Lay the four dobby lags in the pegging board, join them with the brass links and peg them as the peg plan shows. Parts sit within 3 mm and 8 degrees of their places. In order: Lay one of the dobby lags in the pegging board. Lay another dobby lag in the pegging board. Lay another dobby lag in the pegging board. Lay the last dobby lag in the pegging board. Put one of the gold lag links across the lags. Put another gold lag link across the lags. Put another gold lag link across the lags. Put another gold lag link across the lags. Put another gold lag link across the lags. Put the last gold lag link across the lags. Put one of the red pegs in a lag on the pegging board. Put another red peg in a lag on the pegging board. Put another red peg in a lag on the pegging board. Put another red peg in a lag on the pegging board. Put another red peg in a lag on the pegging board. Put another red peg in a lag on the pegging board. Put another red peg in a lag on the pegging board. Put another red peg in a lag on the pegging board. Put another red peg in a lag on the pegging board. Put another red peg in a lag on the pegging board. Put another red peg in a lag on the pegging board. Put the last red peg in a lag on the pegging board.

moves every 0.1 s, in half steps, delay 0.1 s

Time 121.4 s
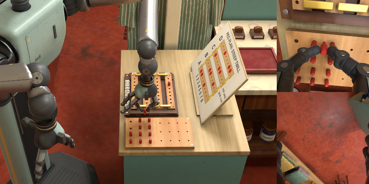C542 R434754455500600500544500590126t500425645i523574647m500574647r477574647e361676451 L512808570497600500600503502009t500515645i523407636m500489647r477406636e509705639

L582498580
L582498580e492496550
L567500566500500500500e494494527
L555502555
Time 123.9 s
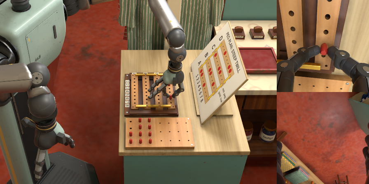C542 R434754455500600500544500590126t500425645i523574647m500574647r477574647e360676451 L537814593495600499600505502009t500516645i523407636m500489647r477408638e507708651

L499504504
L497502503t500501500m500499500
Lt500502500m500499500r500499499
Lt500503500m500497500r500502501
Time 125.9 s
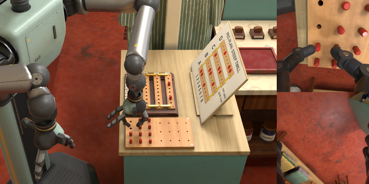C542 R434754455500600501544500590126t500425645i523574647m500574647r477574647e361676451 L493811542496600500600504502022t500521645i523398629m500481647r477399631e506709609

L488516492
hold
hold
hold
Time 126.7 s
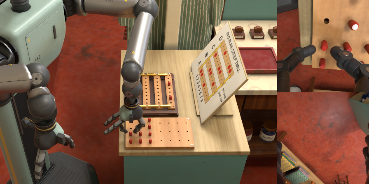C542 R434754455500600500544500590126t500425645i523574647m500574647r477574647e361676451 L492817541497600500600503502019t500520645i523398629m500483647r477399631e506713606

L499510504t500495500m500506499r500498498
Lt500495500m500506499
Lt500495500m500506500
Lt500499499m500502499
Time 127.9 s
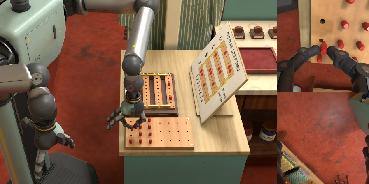C542 R434754455500600501544500590126t500425645i523574647m500574647r477574647e361676451 L496809545497600500600503502009t500515645i523405635m500489647r477404634e507708613

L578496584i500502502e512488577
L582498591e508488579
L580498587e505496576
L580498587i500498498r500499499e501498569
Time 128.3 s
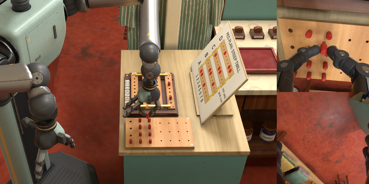C542 R434754455500600500544500590126t500425645i523574647m500574647r477574647e361676451 L514808564497600499600503502009t500515645i523406637m500489647r477406636e509706631

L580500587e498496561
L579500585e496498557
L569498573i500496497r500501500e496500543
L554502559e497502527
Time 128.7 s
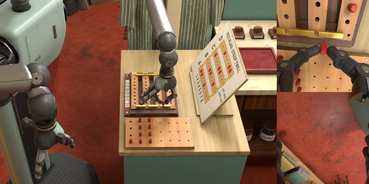C542 R434754455500600500544500590126t500425645i523574647m500574647r477574647e360676451 L531808582497600499600503502004t500514645i523407637m500491646r477406636e508705644

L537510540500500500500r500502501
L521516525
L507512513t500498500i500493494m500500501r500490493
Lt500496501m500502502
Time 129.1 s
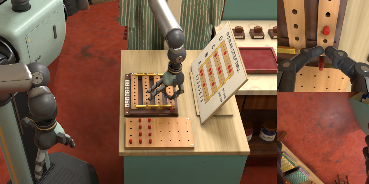C542 R434754455500600500544500590126t500425645i523574647m500574647r477574647e360676451 L537811588497600499600503502000t500512644i523402634m500494645r477405635e508707647

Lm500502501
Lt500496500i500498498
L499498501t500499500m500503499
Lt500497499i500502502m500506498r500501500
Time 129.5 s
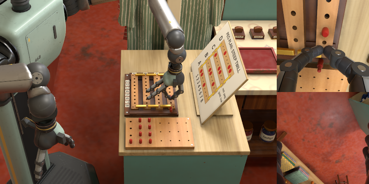C542 R434754455500600500544500590126t500425645i523574647m500574647r477574647e360676451 L537811588497600500600503502000t500509645i523398629m500494647r477399630e508707647

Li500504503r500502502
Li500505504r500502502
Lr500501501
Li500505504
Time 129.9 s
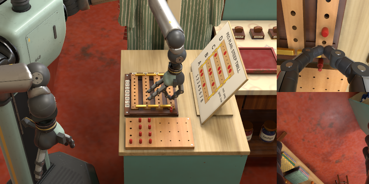C542 R434754455500600500544500590126t500425645i523574647m500574647r477574647e360676451 L537811588497600500600503502000t500509645i523402633m500495647r477402633e508707647

hold
L499498501497500500500
L499496499489496500500t500500499i500500499m500500499r500499499
L497494494480490501500t500507499i500495496m500492499r500497497
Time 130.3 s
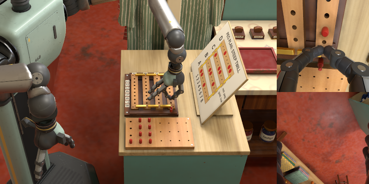C542 R434754455500600500544500590126t500425645i523574647m500574647r477574647e360676451 L537811587497600496600503503000t500509645i523406636m500495647r477402633e507707650

L496492493472486498500t500511500i500492493m500487500r500496496
L497492492467486497500m500487500r500496496
L497492492465486497500t500507500i500495496r500497498
L495492490465484497500m500496500
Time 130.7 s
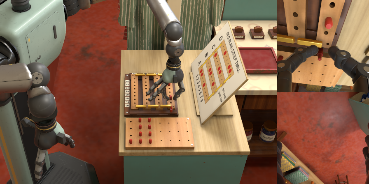C542 R434754455500600500544500590126t500425645i523574647m500574647r477574647e360676451 L537809585500596473599503513019t500519645i523398630m500482647r477402634e503711665

L494492489466484495500r500496496
L495492487466486493500r500496496
L495492487466486493500r500497497
L495492487466484493500
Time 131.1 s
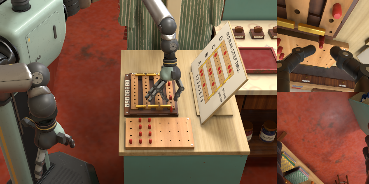C542 R434754455500600500544500590126t500425645i523574647m500574647r477574647e361676451 L536807581509586450597503523021t500520645i523397629m500481647r477398630e496717679

L495496487471486492500
L495504487479490494500
L497512483487496496500
L498518482494498497500
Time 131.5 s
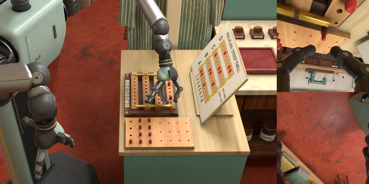C542 R434754455500600500544500590126t500425645i523574647m500574647r477574647e361676451 L536808578517577438595504530021t500520645i523397629m500481647r477398629e493721684

L500512489
L499504499
hold
L496498502
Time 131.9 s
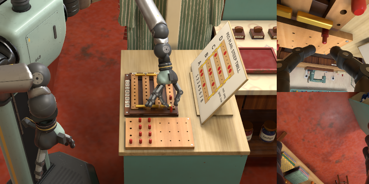C542 R434754455500600500544500590126t500425645i523574647m500574647r477574647e361676451 L536810576518576438595503531021t500520645i523397629m500481647r477398629e493722683

hold
hold
hold
L499498499
hold
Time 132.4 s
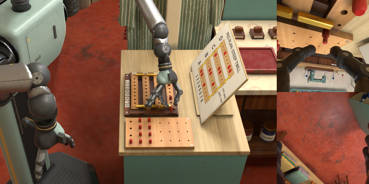C542 R434754455500600500544500590126t500425645i523574647m500574647r477574647e361676451 L536810576518576438595503531021t500520645i523397629m500481647r477398629e493722683

L497498500
hold
hold
L499506501
L500514503
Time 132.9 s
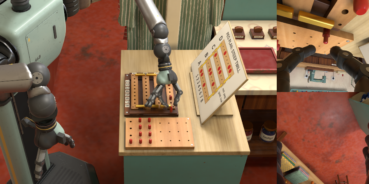C542 R434754455500600500544500590126t500425645i523574647m500574647r477574647e361676451 L536811576518576438595503531021t500520645i523397629m500481647r477398629e493722683

L500514503499500499500
L499510501
L497510503
L499510501e507500490
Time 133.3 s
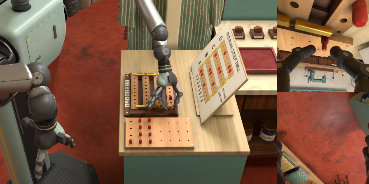C542 R434754455500600500544500590126t500425645i523574647m500574647r477574647e361676451 L536814576518576437595503531021t500520645i523397629m500481647r477398629e494724683

hold
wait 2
Lt500497500m500503500
Lt500495500m500505500
hold
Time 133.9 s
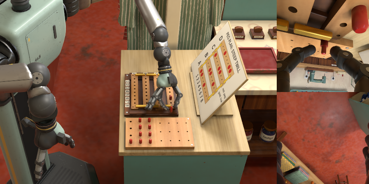C542 R434754455500600500544500590126t500425645i523574647m500574647r477574647e361676451 L536814576518576437595503531019t500519645i523397629m500482647r477398629e494723682

Lt500495500m500505500
Lt500495500m500505500
Lm500505500
Lt500495500m500505500
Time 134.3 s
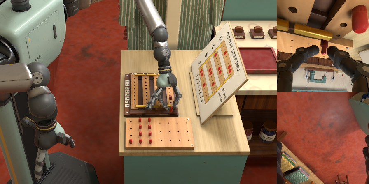C542 R434754455500600500544500590126t500425645i523574647m500574647r477574647e361676451 L536814576518576437595503531008t500514645i523397629m500488647r477398629e494723682

Lt500495500m500505500
Lt500499500m500502499
Lt500498498i500504503m500506497r500503503
Lt500498498i500506505r500505504
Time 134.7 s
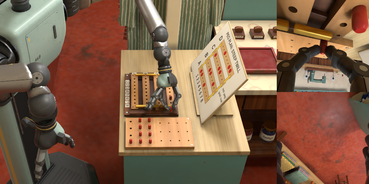C542 R434754455500600500544500590126t500425645i523574647m500574647r477574647e361676451 L536814576518576437595503531004t500512645i523397629m500490647r477398629e494723682

Lt500495498i500506505m500507497r500506505
Li500506505m500506498r500506505
L497498500i500506505r500506504
Lt500496499r500506504
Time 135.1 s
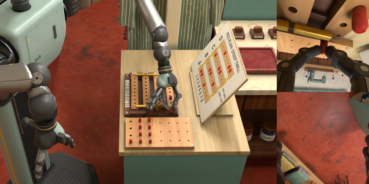C542 R434754455500600500544500590126t500425645i523574647m500574647r477574647e361676451 L536814576518576437595503531003t500512645i523404635m500491647r477404634e494723682

hold
L499496501i500500499m500507498
L499490501
L499482501i500500499
